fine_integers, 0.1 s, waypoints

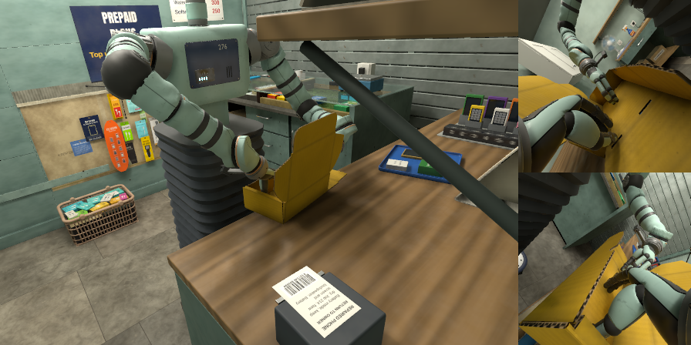R 396 -37 874, 25 5 -97, -10 99 2, 70, tips 9 -3 104, 15 81 105, 4 79 105. L 407 105 884, 16 -38 -91, -11 91 -40, 8, tips 12 -28 105, 17 -50 105, 4 -49 105. Base. Camera 955 -521 1311, -72 55 -43, 63 78 -6
39571,-3743,87373,-1360,28815,527,7013,944,-305,10400,1542,8062,10523,354,7875,10513,40661,10473,88378,-2166,29339,-6094,815,1249,-2848,10492,1737,-4953,10517,372,-4892,10512,0,0,0

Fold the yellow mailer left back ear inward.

39687,-3874,86557,-1395,28845,513,5489,1244,151,10497,1747,7830,10579,356,7796,10554,42134,9249,88238,-2146,29373,-6084,794,1254,-2857,10492,1747,-4925,10478,368,-4990,10452,-83,15,-1
